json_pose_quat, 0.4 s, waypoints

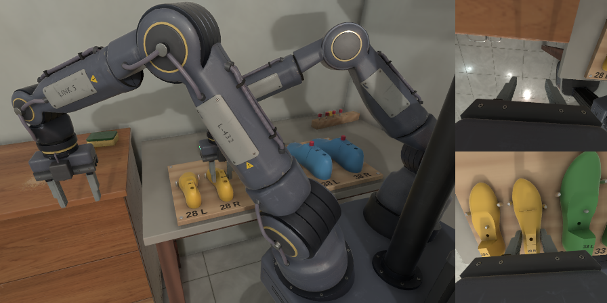R 395 200 55, 0 0 -100, -18 -98 0, 38. L 376 560 130, 0 0 -100, -18 -98 0, 60. Base. Camera -195 458 499, 79 -38 -49, -45 -89 -3
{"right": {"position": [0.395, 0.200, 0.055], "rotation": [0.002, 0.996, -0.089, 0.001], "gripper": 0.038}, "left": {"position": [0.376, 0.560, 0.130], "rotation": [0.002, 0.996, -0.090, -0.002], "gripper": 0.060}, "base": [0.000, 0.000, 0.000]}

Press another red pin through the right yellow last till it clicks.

{"right": {"position": [0.395, 0.199, 0.058], "rotation": [0.001, 0.996, -0.089, 0.001], "gripper": 0.052}}
